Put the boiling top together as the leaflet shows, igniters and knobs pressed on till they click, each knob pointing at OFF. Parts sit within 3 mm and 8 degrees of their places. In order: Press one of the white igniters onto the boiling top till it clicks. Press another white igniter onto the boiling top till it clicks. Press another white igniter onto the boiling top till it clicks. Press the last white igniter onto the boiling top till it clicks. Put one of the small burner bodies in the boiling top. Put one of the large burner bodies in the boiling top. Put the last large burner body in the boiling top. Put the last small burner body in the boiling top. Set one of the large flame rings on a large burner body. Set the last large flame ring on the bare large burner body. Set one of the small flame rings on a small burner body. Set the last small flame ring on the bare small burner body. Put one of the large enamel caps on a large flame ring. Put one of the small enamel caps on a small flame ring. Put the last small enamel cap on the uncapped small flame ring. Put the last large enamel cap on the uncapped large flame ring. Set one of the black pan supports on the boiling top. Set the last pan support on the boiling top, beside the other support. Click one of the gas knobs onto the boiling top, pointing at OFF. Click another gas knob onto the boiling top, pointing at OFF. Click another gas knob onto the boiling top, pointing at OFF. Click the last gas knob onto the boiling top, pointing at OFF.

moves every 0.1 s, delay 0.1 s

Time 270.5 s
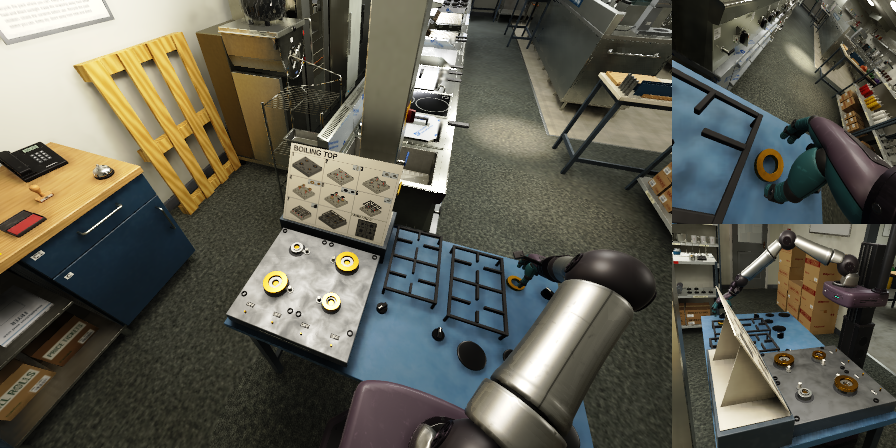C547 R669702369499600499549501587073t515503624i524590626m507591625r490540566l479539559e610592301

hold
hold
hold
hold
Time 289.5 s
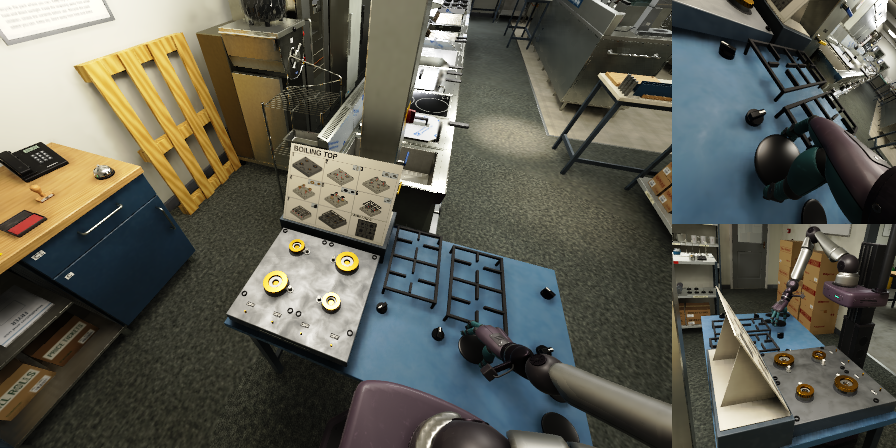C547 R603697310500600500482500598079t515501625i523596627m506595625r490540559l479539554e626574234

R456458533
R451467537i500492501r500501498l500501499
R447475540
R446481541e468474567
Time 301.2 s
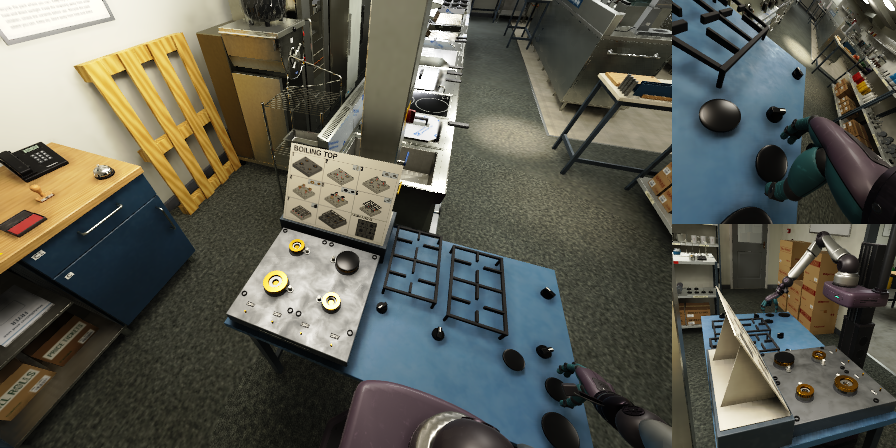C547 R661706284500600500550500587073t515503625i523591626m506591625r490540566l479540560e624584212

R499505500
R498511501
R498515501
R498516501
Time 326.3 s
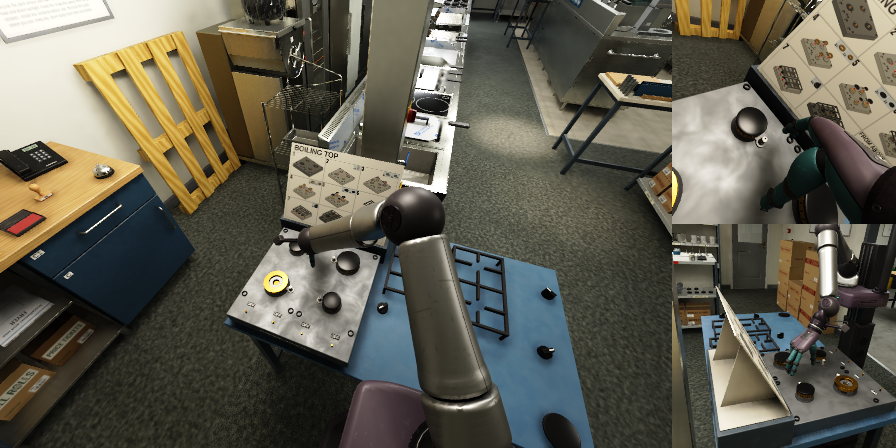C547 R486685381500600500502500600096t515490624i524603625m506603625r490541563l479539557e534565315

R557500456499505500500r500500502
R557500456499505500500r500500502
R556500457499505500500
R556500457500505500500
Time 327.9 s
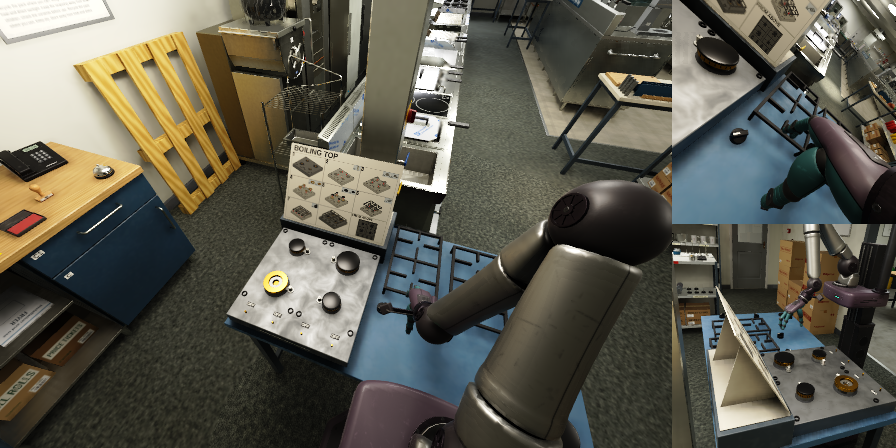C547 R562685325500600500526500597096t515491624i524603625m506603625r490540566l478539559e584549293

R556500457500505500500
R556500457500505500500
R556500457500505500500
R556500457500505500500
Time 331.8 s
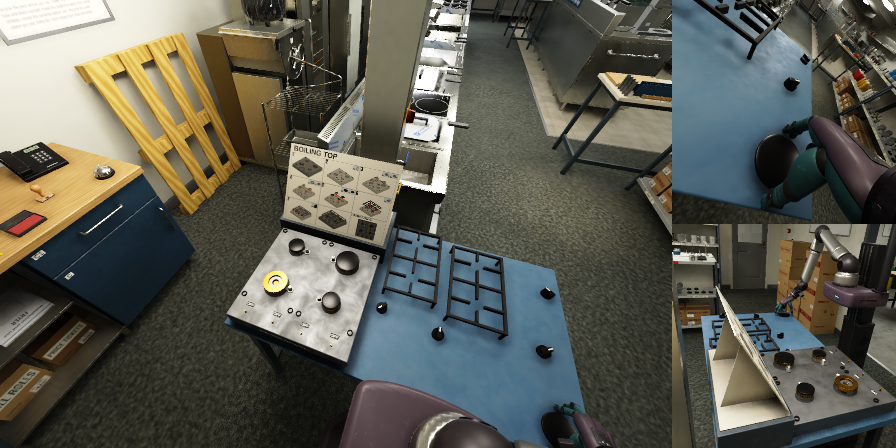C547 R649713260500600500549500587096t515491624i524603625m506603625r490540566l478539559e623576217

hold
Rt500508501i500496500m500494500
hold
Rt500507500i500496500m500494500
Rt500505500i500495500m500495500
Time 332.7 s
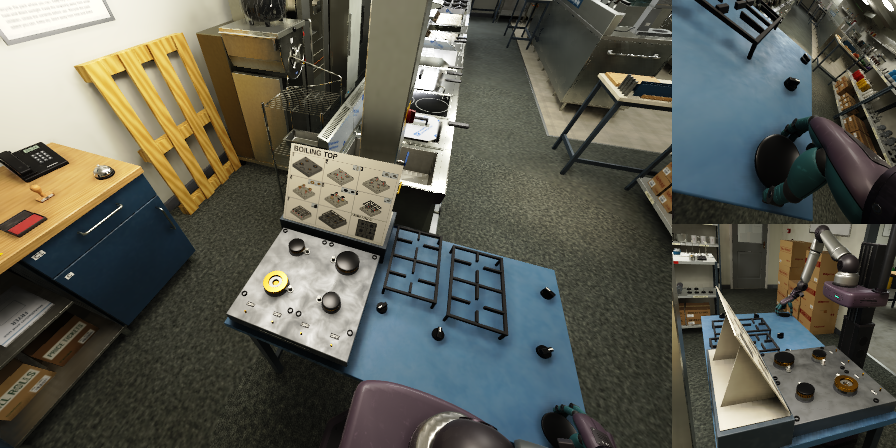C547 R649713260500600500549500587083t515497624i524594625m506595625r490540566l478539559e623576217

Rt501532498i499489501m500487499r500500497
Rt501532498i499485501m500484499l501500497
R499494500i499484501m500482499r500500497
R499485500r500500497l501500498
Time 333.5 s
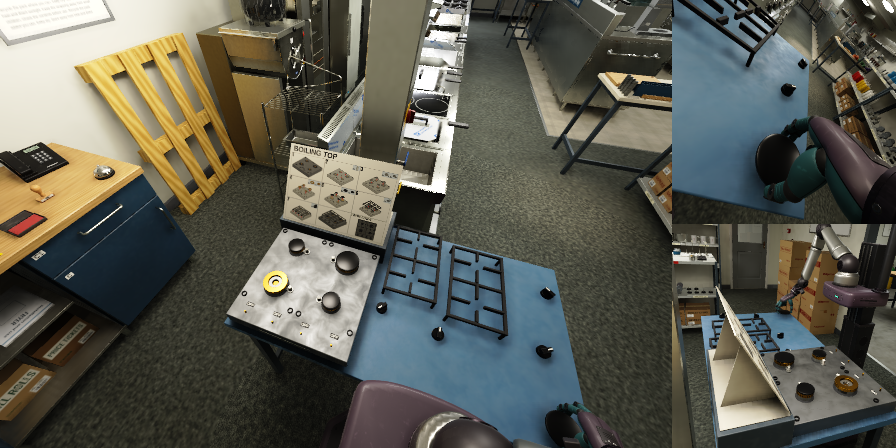C547 R647703261500600500548500588079t515502625i524595626m506595625r490540560l479539554e617565219

R455454522500486500500e470456517
R448463526500483501500e473463518
R443472528500482501500r500501499l500501499e477471516
R440478530500481501500e481478515
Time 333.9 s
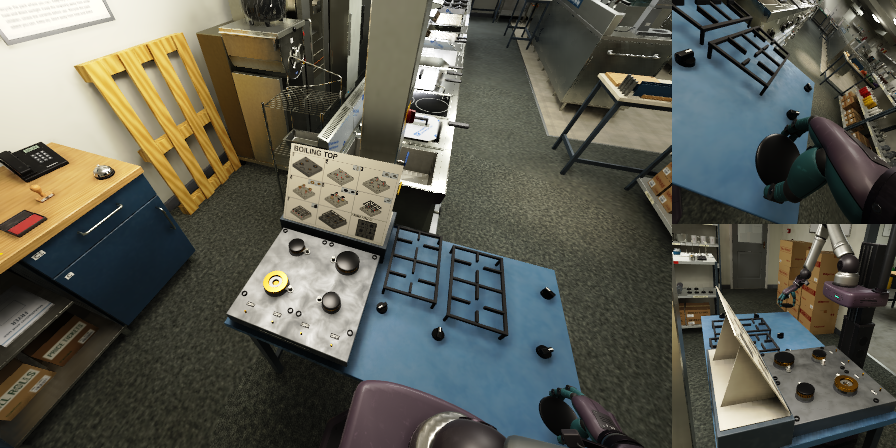C547 R633688268500600500534500594079t515502625i524595626m506595625r490541557l479540552e607551224

R439484530500481500500
R438488530500481500500r499501499l500501499
R437491531500481500500
R437494531500481501500
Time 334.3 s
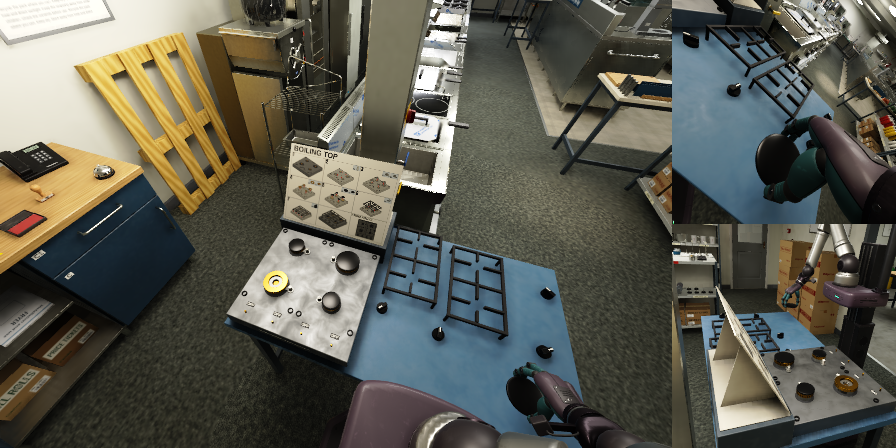C547 R610682279500600500510500600079t515502625i524595626m506595625r490542556l478542551e603546229

R437496531500481501500
R437498531500481501500
R437498531501481500500
R437499531501481500500
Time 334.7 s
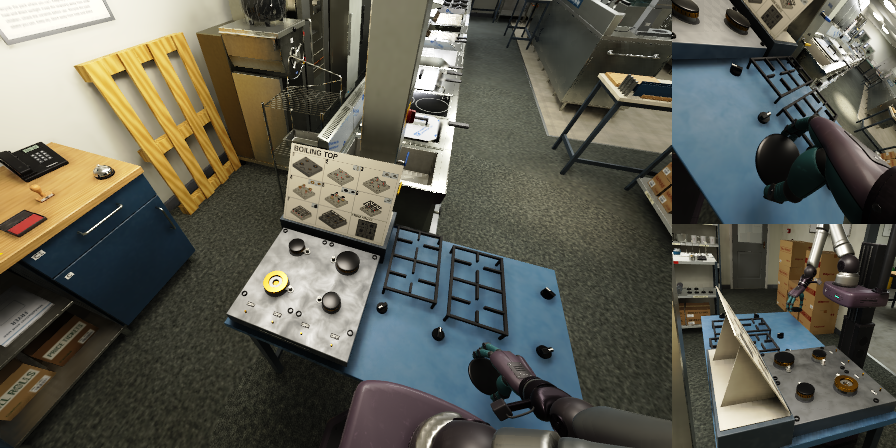C547 R592681288500600500490500600079t515502625i524595626m506595625r490542556l478542551e604545239

R437499531500481500500
R437500530500481500500
R437499530500481500500
R437500530500482500500
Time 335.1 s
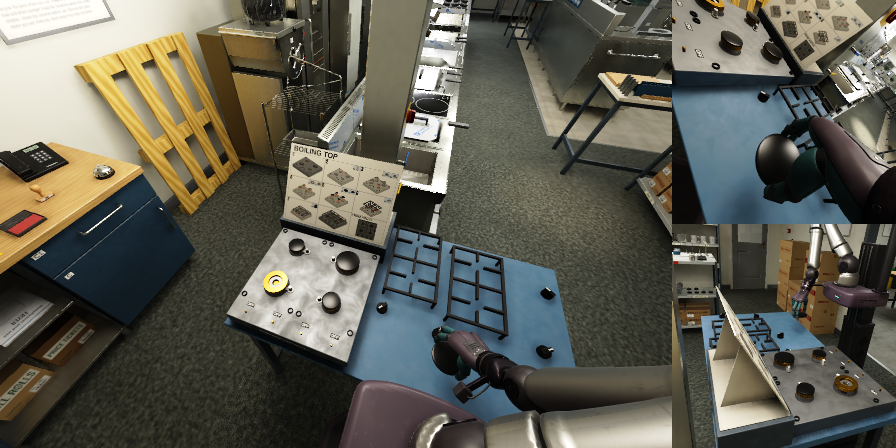C547 R571681299500600500468500595079t515502625i524595626m506595625r490542556l478542551e602546260

R437499530500484500500
R437499530501487501500
R437498530501491501500
R437499530
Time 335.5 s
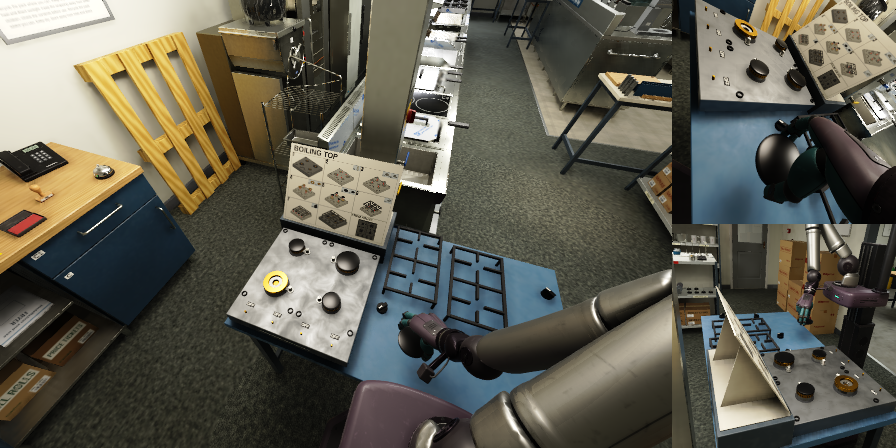C547 R550681309500600500452500588079t515502625i524595626m506595625r490542556l478542551e591546282

R437499530
R437499529
R437498529
R438498529
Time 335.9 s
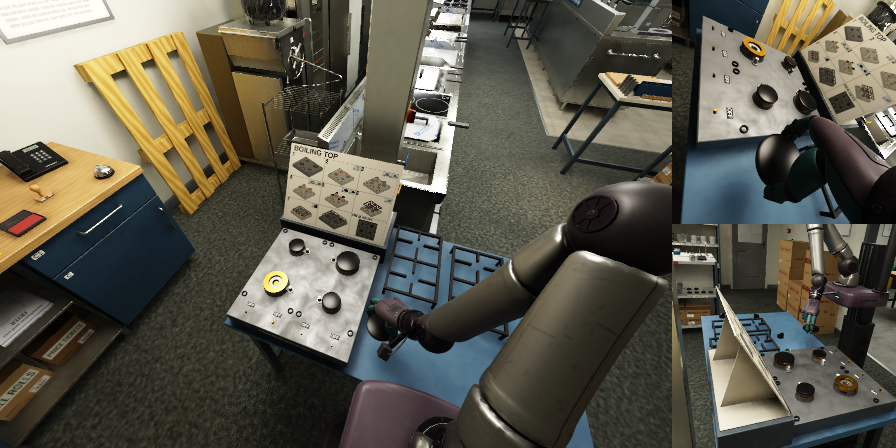C547 R529681319500600500450500586079t515502625i524595626m506595625r490542556l478542551e571546296

R438498530
R438498530e445503513
R438498530e446504510
R438498529e446505506
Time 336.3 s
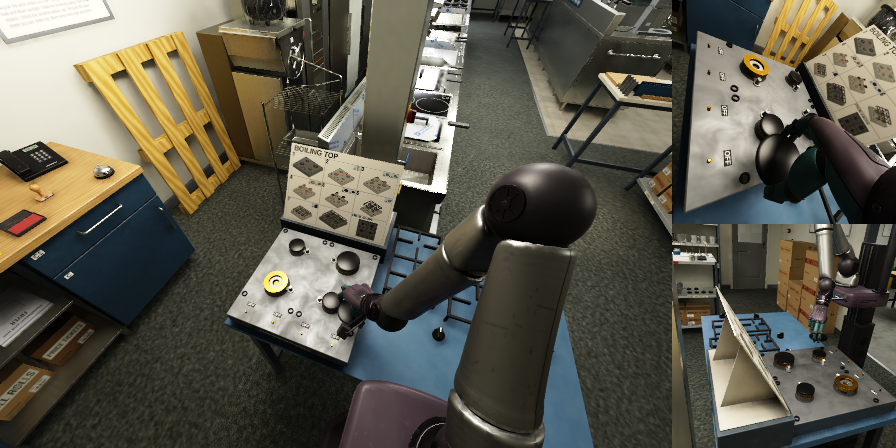C547 R508681329500600500450500586079t515502625i524595626m506595625r490542556l478542551e551547301

R438498529e445506503
R438499529e444508500
R438499530e444509497
R439499530e442511494
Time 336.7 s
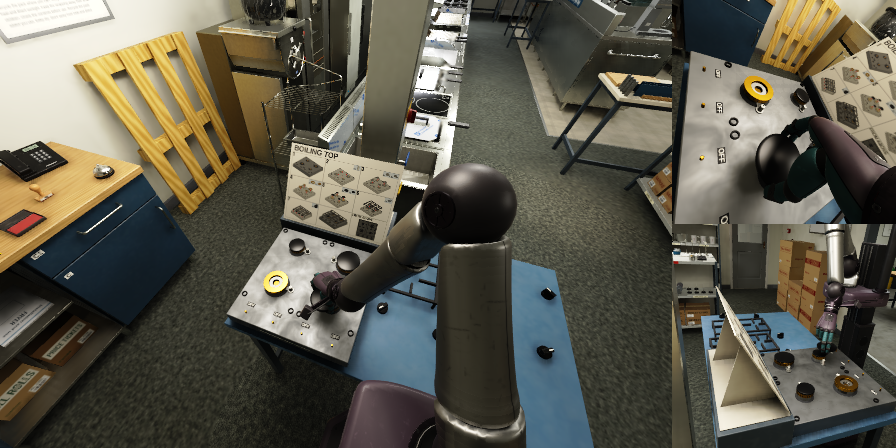C547 R487681340500600500450500586079t515502625i524595626m506595625r490542556l478542551e533549302

R439500530e439513490
R439500530e435516485
R440502529e431521480
R441503528e426526472
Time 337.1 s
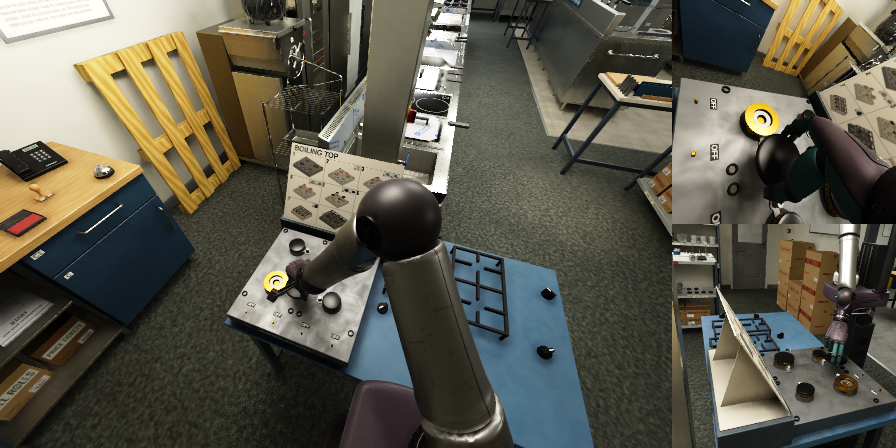C547 R466682350500600499450501586079t515502625i524595626m506595625r490542556l478542551e512554297

R450506523e435529474
R465511515e455528485
R482512508e477521497
Re491512502
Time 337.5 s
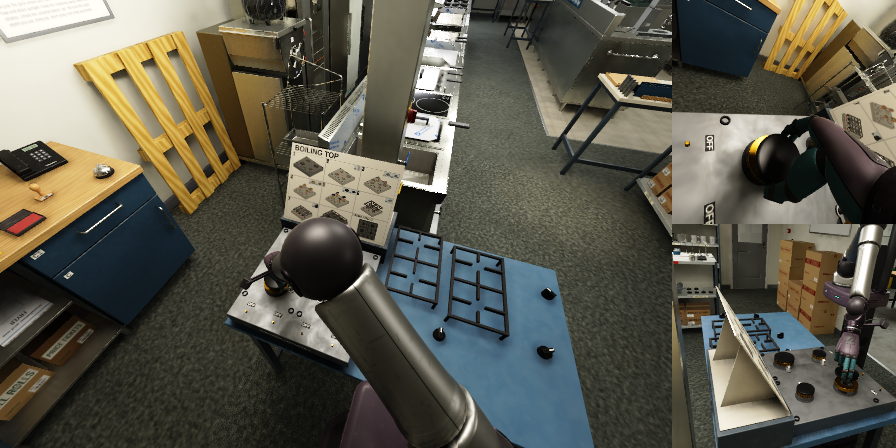C547 R450685358500600499449500586079t515502625i524595626m506595625r490542556l478542551e495563291

hold
R501500499
hold
hold
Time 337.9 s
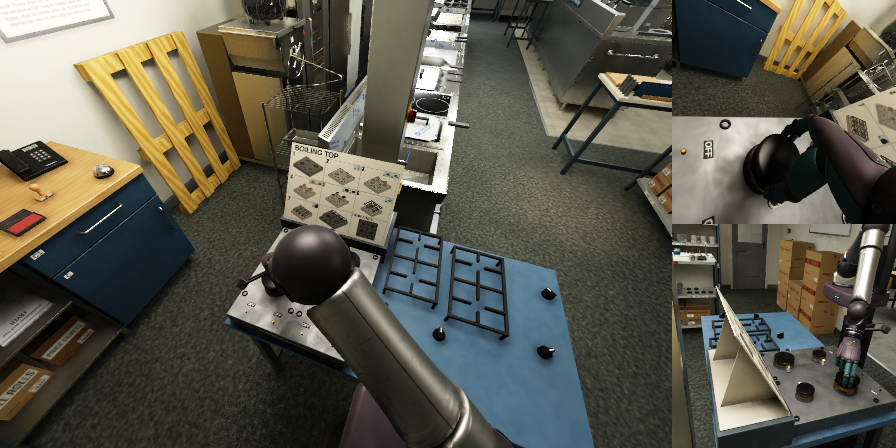C547 R449687358500600500450500586079t515502625i524595626m506595625r490542556l478542551e495564292

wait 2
R502498498
R503498497e501499501
Re501499501
hold
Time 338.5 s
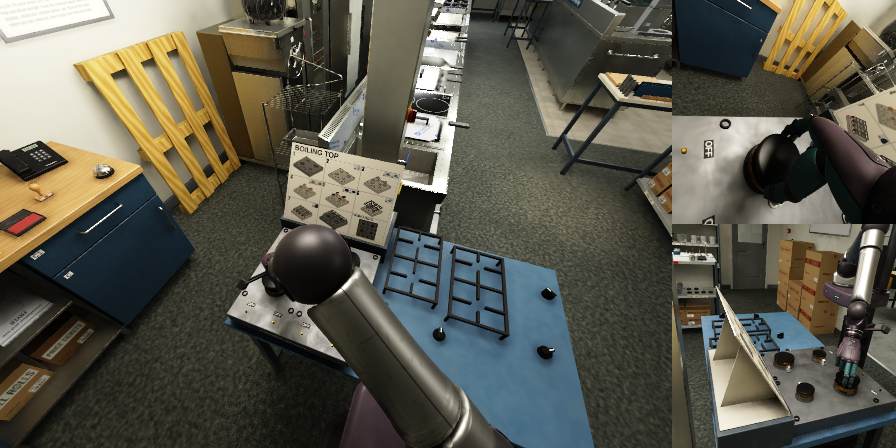C547 R449687358500600500450500586079t515502625i524595626m506595625r490542556l478542551e495564292

hold
hold
R502502498
R502505498
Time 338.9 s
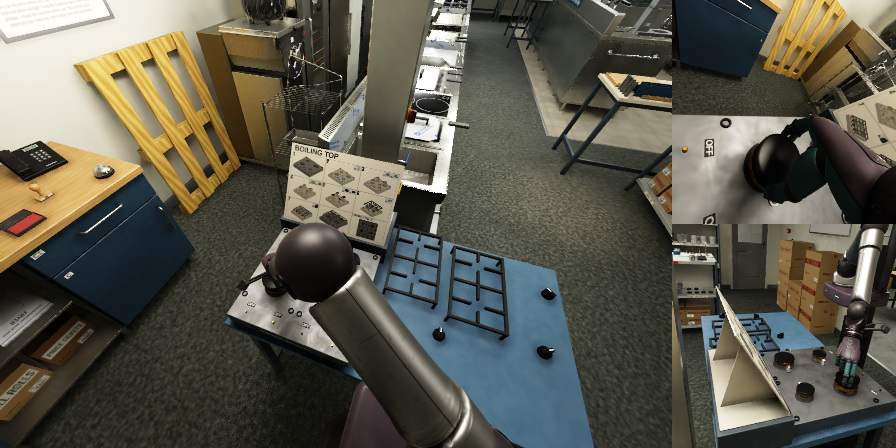C547 R450687358500600500450500586079t515502625i524595626m506595625r490542556l478542551e496564293

R502506498
hold
hold
hold
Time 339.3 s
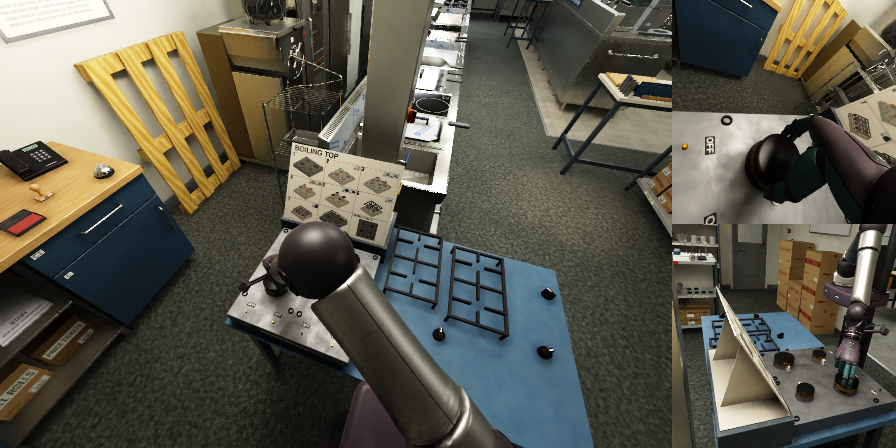C547 R450689358500600500450500586079t515502625i524595626m506595625r490542556l478542551e496565294

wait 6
R500500499
R500502499
R501504499
R501505499
R501505499
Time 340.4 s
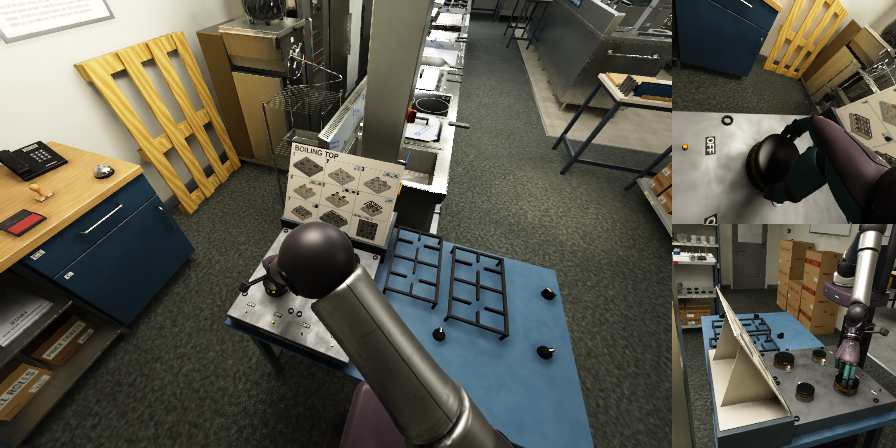C547 R450691358500600500450500586079t515502625i524595626m506595625r490542556l478542551e496566295

R501504499
hold
R501500498
hold
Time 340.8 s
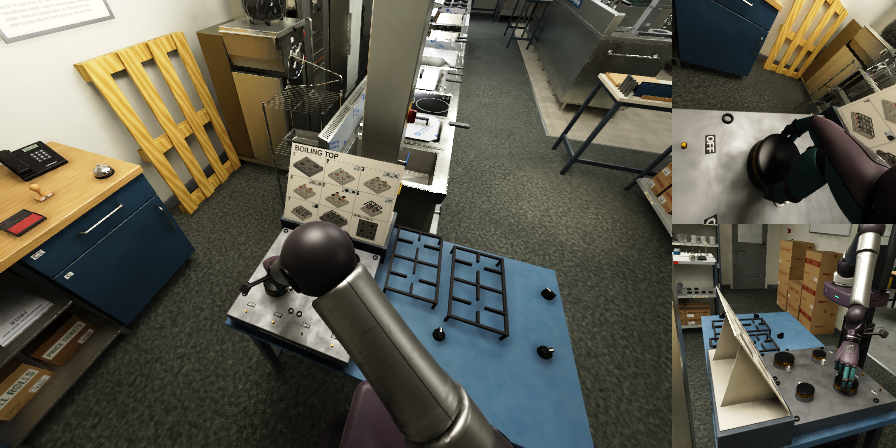C547 R450692358500600500450500586079t515501625i524595626m506595625r490542556l478542551e496567296

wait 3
Rt500516500i499492501m501492500
Rt500499500i500499500m500499500
R501499498t500498500i500502500m500502500
R502498498t500496500i500504500m500504500
R505492499t500491499i500508499m500509500r500499502l500499501
R513487500r501497503l501498505
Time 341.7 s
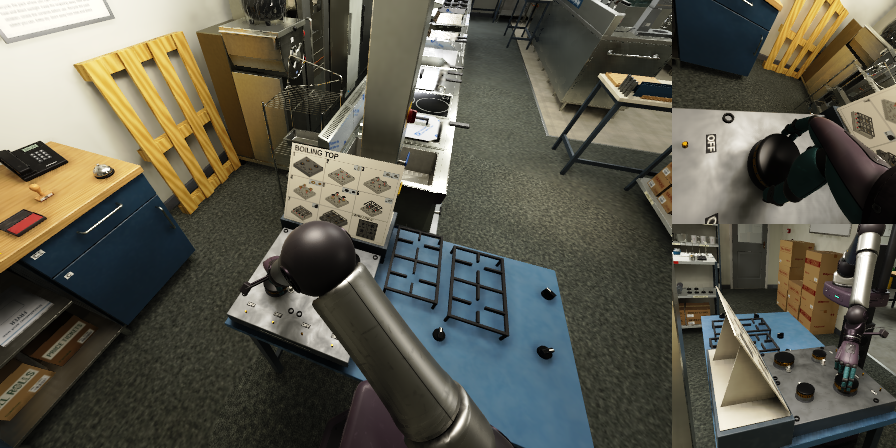C547 R450691358500600500450500586090t515495624i524600625m506601626r490542556l478542551e497566296

R530485500i500503500m500503500r500499506l500499503
R548487500t500499500r500499504l501499505
R562491500l501499504
R568493501500501500500r500500502
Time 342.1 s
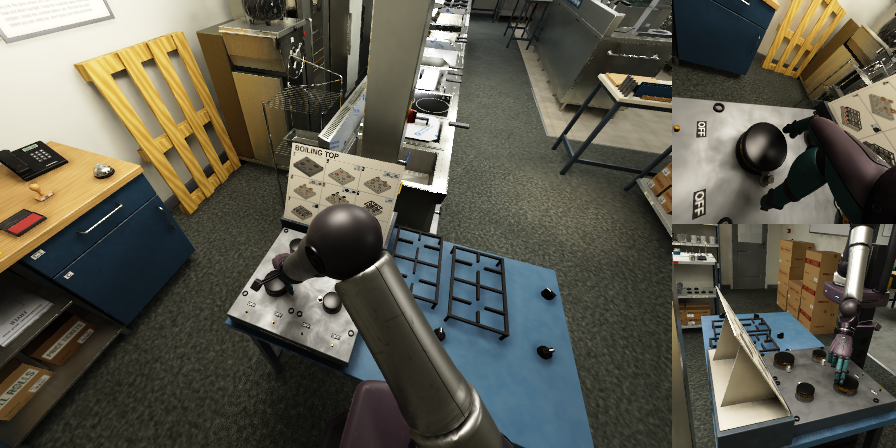C547 R463687358500600500450500586096t515490624i524603625m506604626r490540562l479540557e511560302

R569495500r500500502l500499502
R569496500r500500502l500500502
R570497500500501500500r500500502
R570498500r500500502
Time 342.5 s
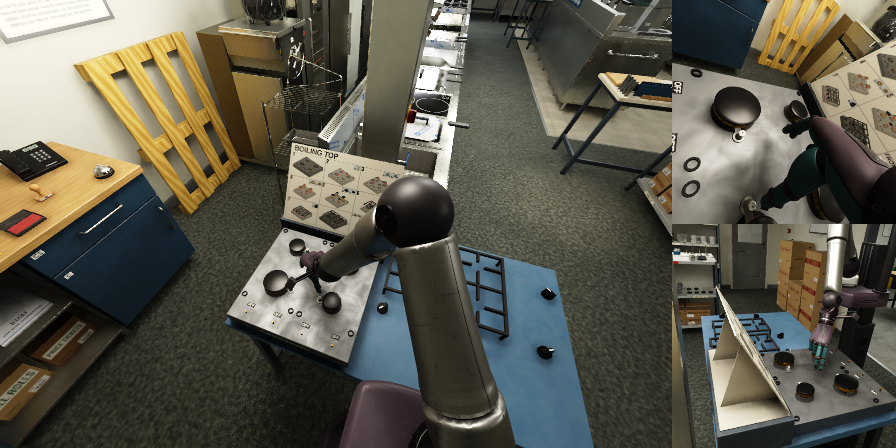C547 R486686359500600500451500587096t515491624i524603625m506604626r490540564l478539559e533556308

R570498500
R570499500500501500500
R570499500
R571500500499502500500
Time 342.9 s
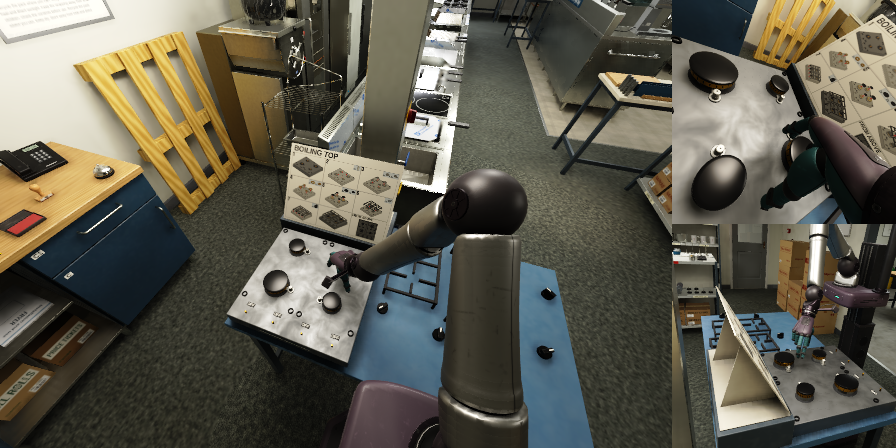C547 R510686359500600501452500587096t515491624i524603625m506604626r490540566l479539560e556556309

R570499500
R570499500
R570499500500501500500
R571500500
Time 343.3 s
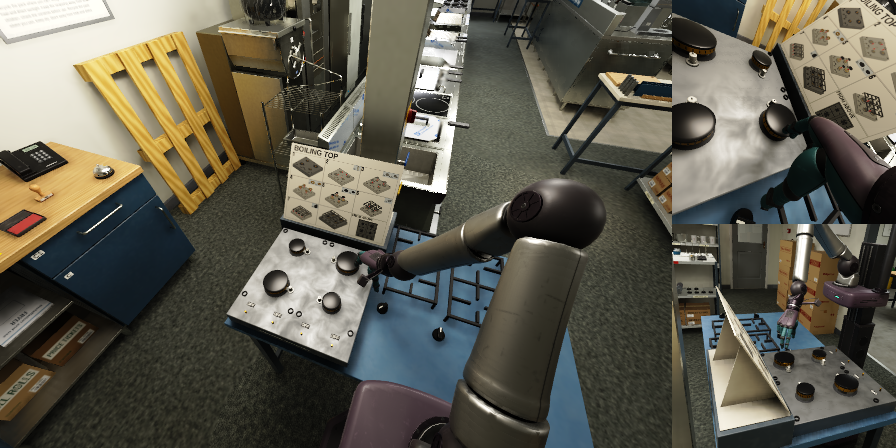C547 R533686360500600500453500588096t515491624i524603625m506604626r490540566l479539560e578557304

R571500500
R571499500500501500500
R570499500
R570499500500502500500
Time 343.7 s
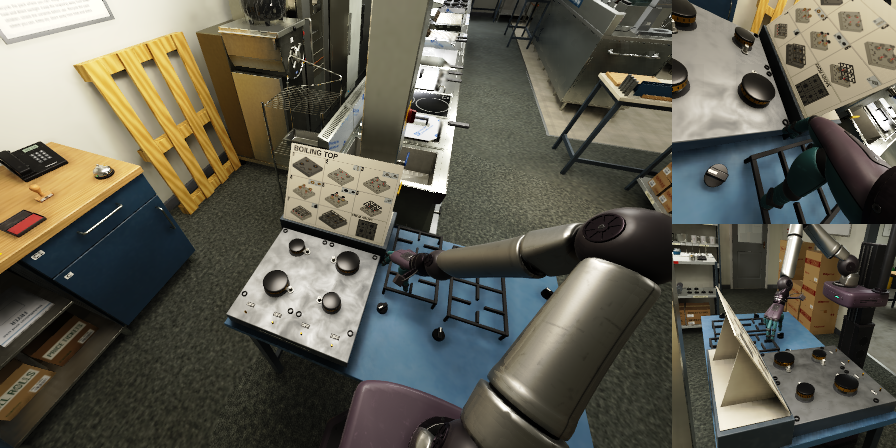C547 R556686361500600500454500589096t515491624i524603625m506604626r490540566l479539560e598562294

R570500500
R570500501
R570501500500501500500e539524464
R570501500e534524466
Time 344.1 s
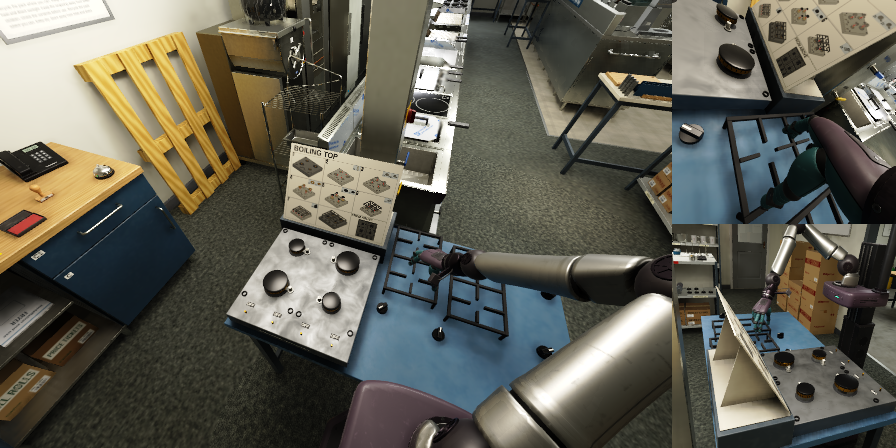C547 R580686361500600500455500589096t515491624i524603625m506604626r490540566l479539560e614569281

R569502500500502500500e529525470
R569503501e526527473
R569504501e523529477
R569506501501501500500e520530480
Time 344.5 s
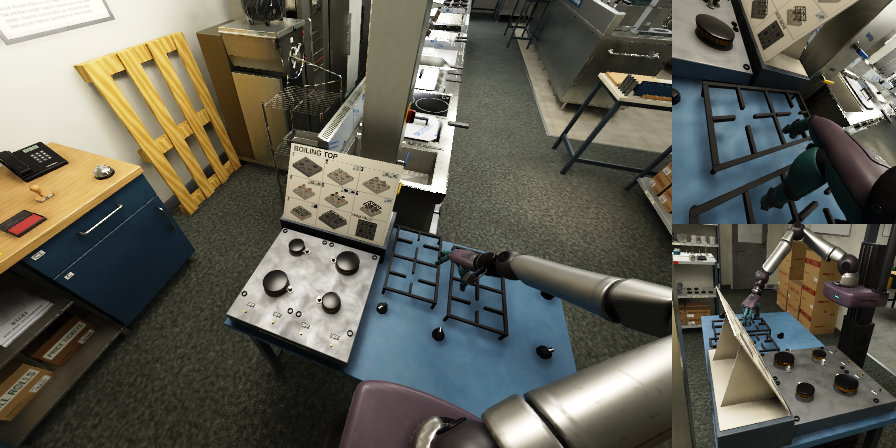C547 R603687362500600499457501590096t515491624i524603625m506604626r490540566l479539560e623578272

R567510500
R561514500
R544519500
R525521500
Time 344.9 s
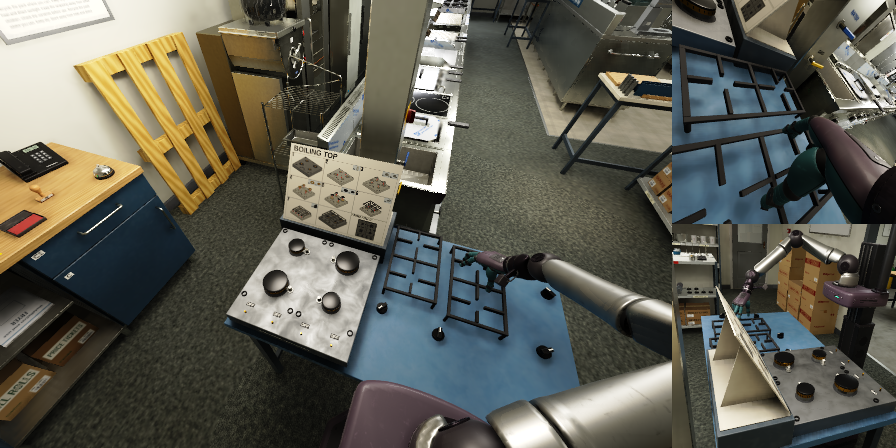C547 R624691363500600500457500590096t515491624i524603625m506604626r490540566l479539560e628589268

R509516499
R502508499
R500502499
hold
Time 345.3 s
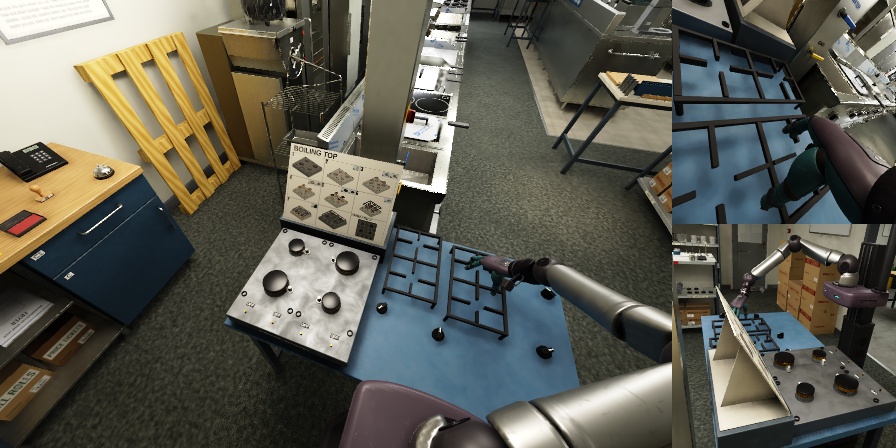C547 R627696363500600500457500590096t515491624i524603625m506604626r490540566l479539560e629593268

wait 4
R497499500
hold
hold
hold
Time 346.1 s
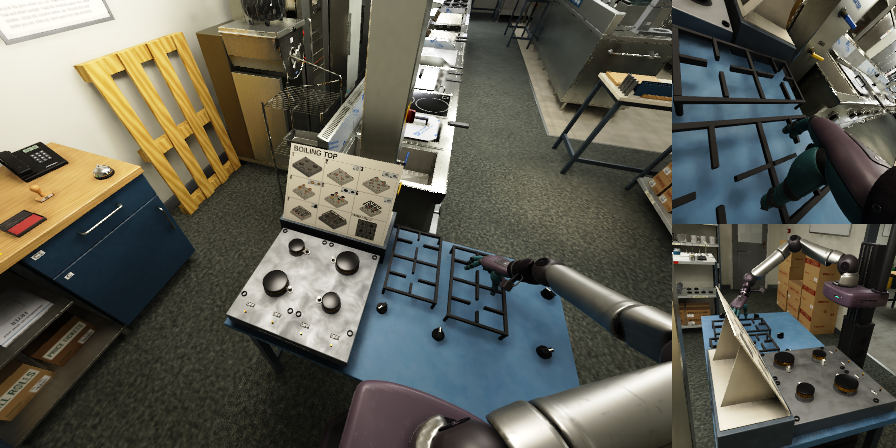C547 R627696363500600500457500590096t515491624i524603625m506604626r490540566l479539560e629593268

hold
R499503500t500513501i500490500m500490500
R498508500t500515501i500489500m500489500
R498514500i500490499m500489499
R498518500t500510500i500490500m500488500
R498518500t500511500i500488500m500488500
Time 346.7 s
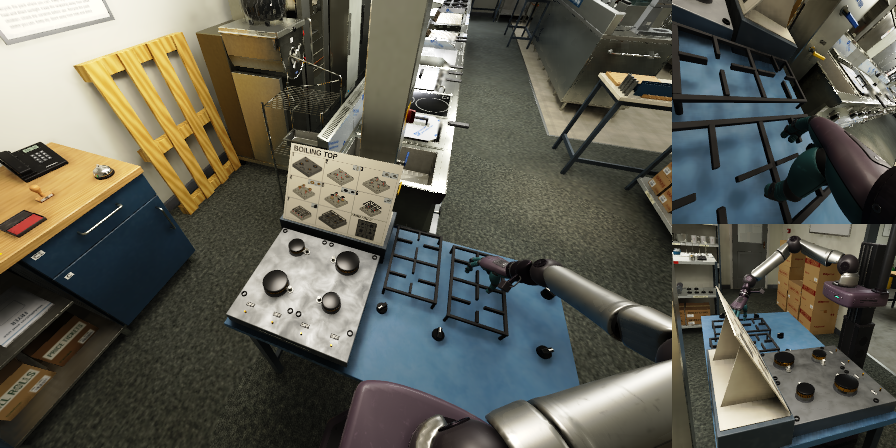C547 R626699363500600500457500590071t515505625i524591625m506591625r490540566l479539560e629596269

R499515500t500511500i500488500m500488500
R499509499t500503500i500499500m500499500
Rt501511498i499495499m500495499r500501498l500500498
Rt500500499i500498500m500498500r500500501l501500500
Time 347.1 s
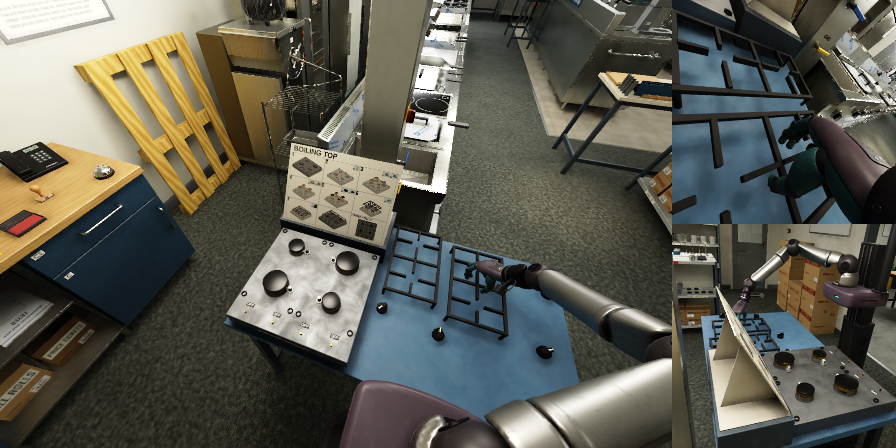C547 R626704363500600500457500590051t515515625i524581625m506581625r490540566l479539560e630599270

Rt501510498i499491499m500492499r500500499l500500499
Rt500497501i500499501m501498501r500500501l500500501
Rt500506500i500497500m500497500r500500499l500500499
Rt499501501i501496501m500496501r500500501l500500501
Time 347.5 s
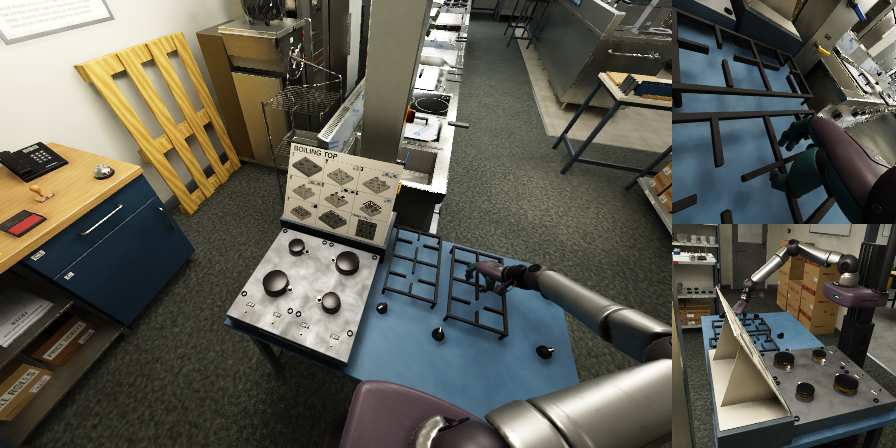C547 R626704363500600500457500590040t515521624i523575625m506575625r490540565l478539559e630599270

Rt500503500i500495500m500495500
Rt500503500i500495500m500495500
Rt500504500i500494500m500495500
Ri500494500m500495500
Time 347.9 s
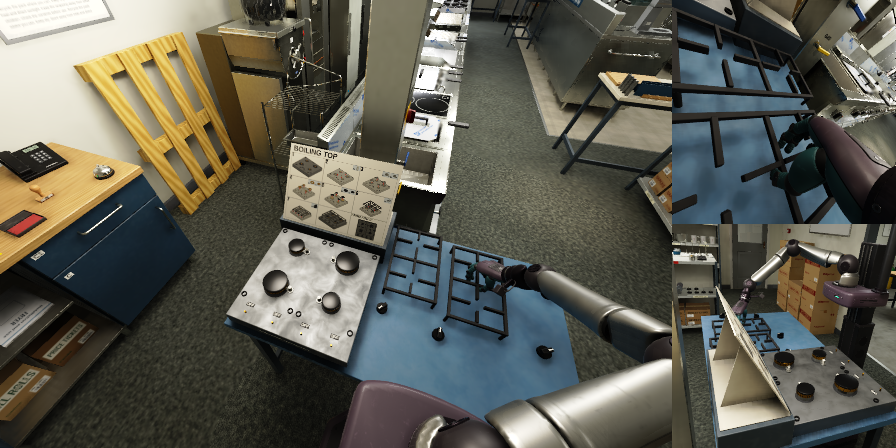C547 R626704363500600500457500590030t515524624i524569626m506570625r490540566l478539560e630599270

Rt500498500i500494500m500495500
Ri500500499m500495500
Ri500500499m500495500
Rm500495500
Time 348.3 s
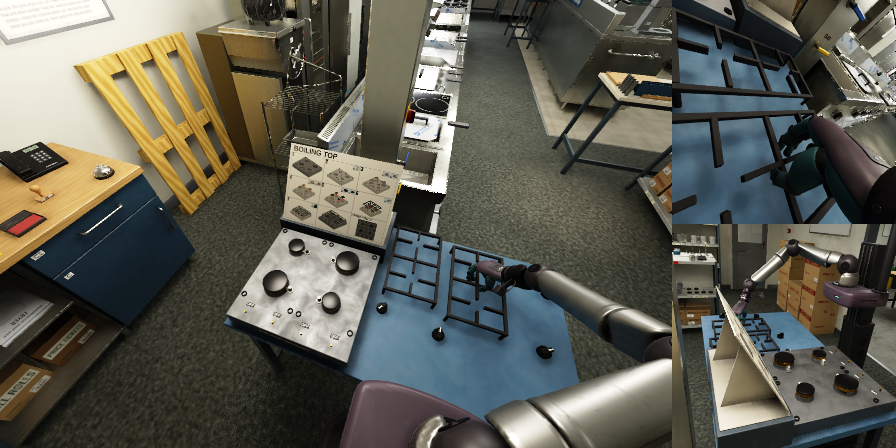C547 R626704363500600500457500590027t515523624i524566626m506563626r490540566l478539560e630599270

Rt501506499i500497499m500497498
Rt502520496i499490498m500492496r500500498l501500498
Rt503531490i498484496m499486493r500500497
Rt503525492i498487496m499488495r500500497l501500497
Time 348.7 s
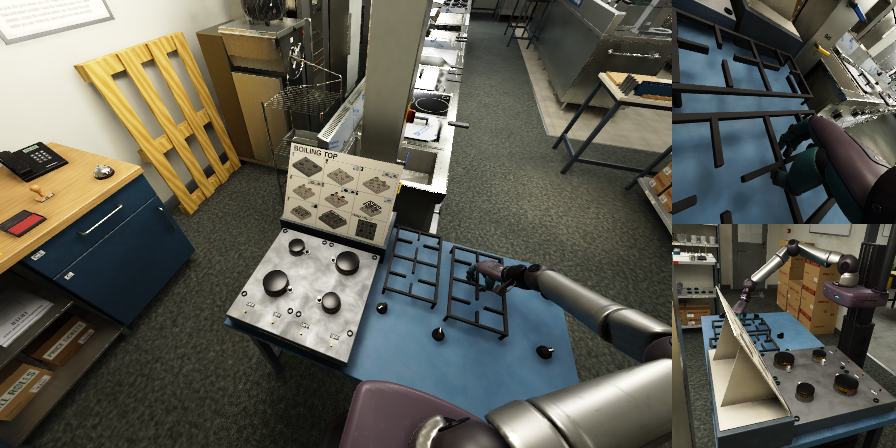C547 R626704363500600500457500590022t515527624i524565625m507561625r490540565l479539559e630599270

Rt502523493i498486496m499487495r500500497
Rr500500497l501500497
R499498500i499487496r500500497
Rt503523492r500500497l500500498
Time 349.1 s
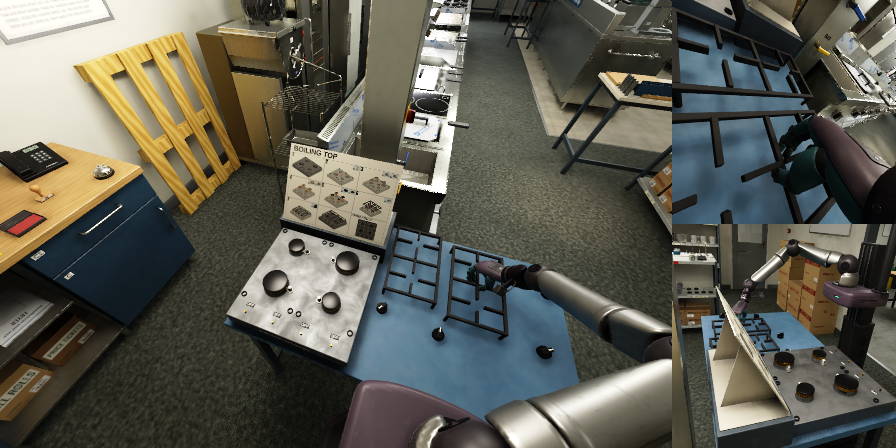C547 R626704363500600500457500590020t515527624i523564625m507560625r490540561l479539556e630599270

R499497499r500501497l500500498
hold
R499496499t503525491m499488494r500501498l500501498
Rt503528490i499485495m499486493
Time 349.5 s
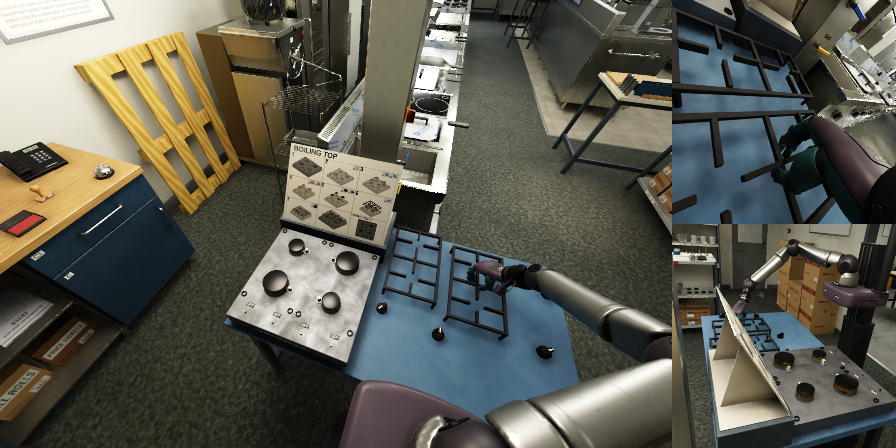C547 R626704363500600500457500590020t515527624i523564625m507560625r490541558l479540553e630599269

R499495499t504531488i498483494m499484492r499501499
R499494499t504533487r499501499l500501499
R499493500
R499489500t504533486r500501499l500501499
R499482500
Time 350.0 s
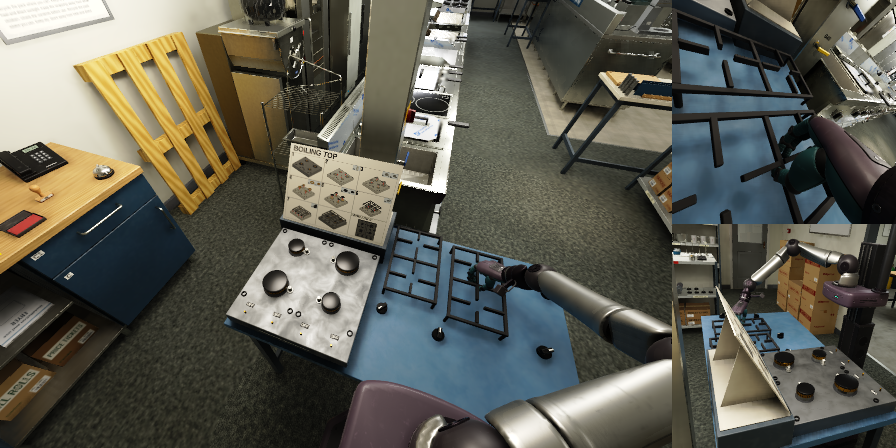C547 R626703362500600500457500590019t515528624i523563625m508559625r490542556l478541552e630598269

R499471499
R499460497
R496448492
R493442483
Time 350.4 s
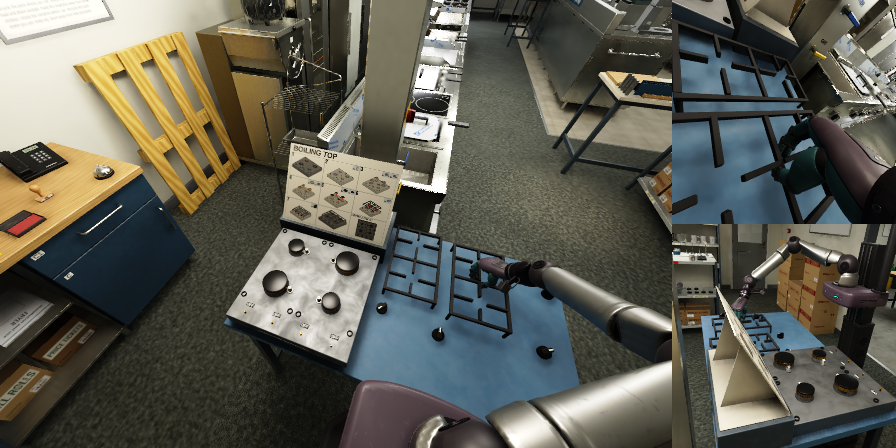C547 R626695362500600500457500590018t515528624i523563625m508560625r490542556l478542551e629590267

R489446471
R484457459499500500500m497484491r500501500
R480470450
R478482445
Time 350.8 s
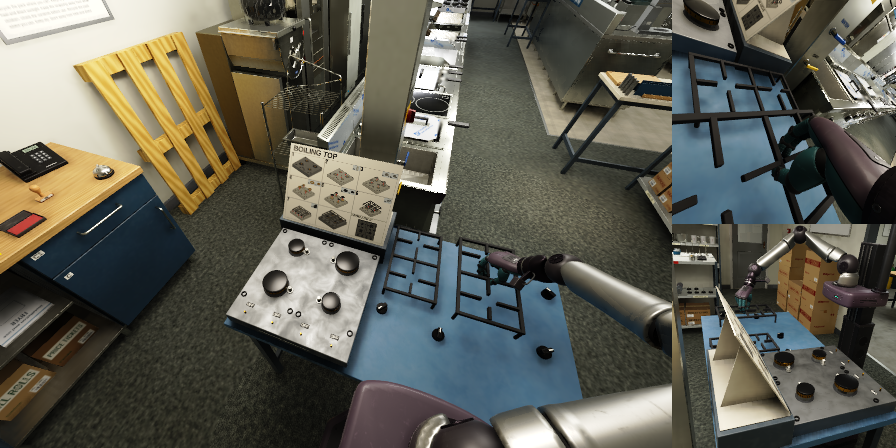C547 R622679352500600500457500590018t515528624i522563625m508560625r490543556l478542551e626575255

R474489445
R468494447
R460495456
R451496467
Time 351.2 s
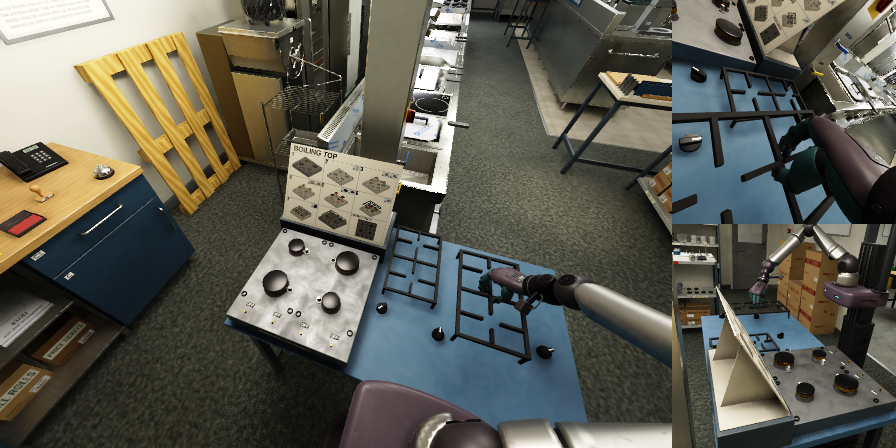C547 R614677334500600500457500590018t515528624i522563625m508560625r490543556l478542551e623568242

R444496482
R440496496
R439496508
R439496515
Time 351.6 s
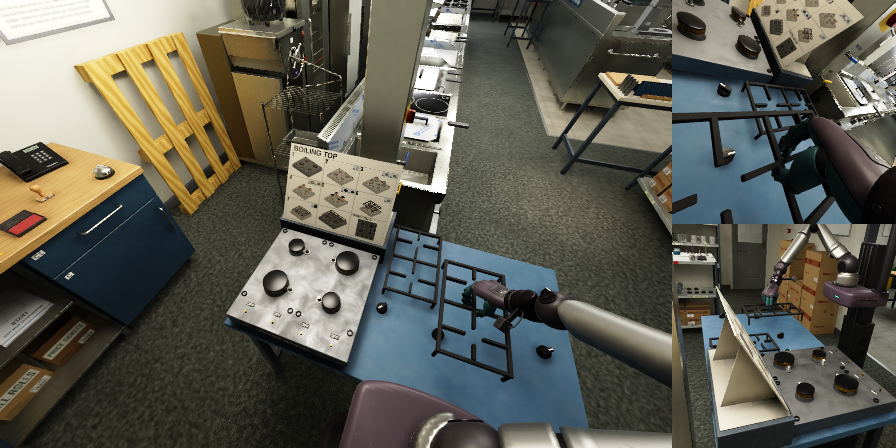C547 R596677329500600500457500590018t515528624i522563625m508560625r490543556l478542551e619561246

R440496519
R441496520
R441496520
R441496520
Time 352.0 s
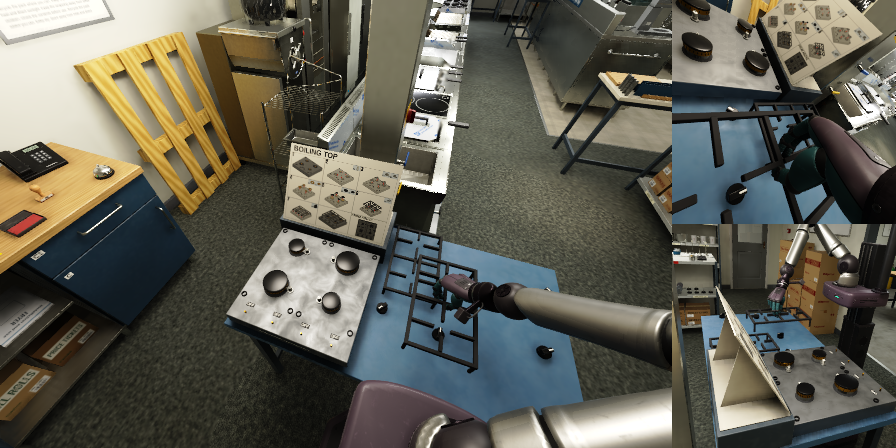C547 R576677335500600500457500590018t515528624i522563625m508560625r490543556l478542551e611555264

R441496520
R442495520
R442495520
R442495520
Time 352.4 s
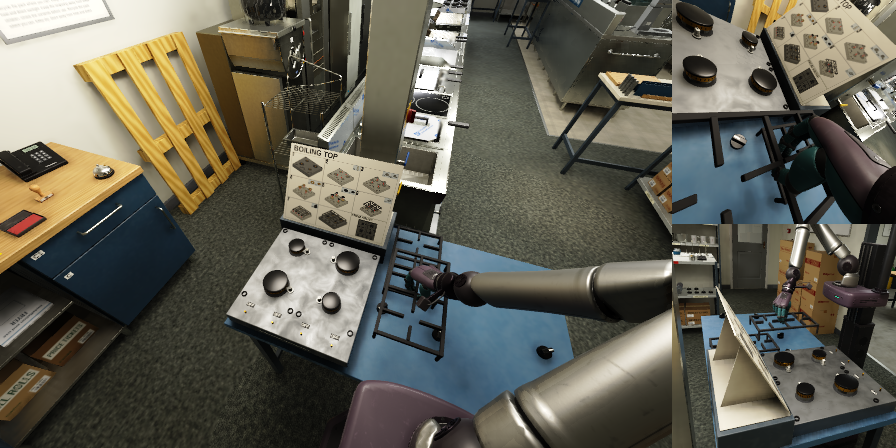C547 R556677342500600500457500590018t515528624i522563625m508560625r490543556l478542551e597551281

R442496521
R442496521
R442496521
R442496520
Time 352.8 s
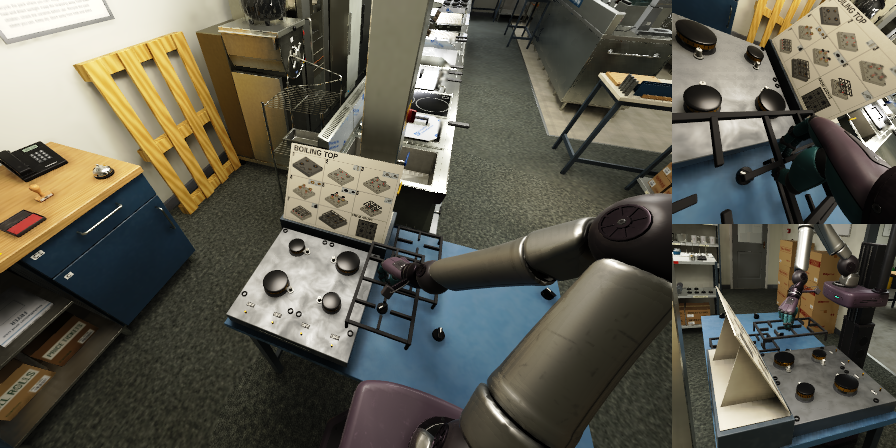C547 R536677349500600499457501590018t515528624i522563625m508560625r490543556l478542551e579549295

R442497520e444502525
R443498520e444503521
R445500519e445505518
R450501517e446507515
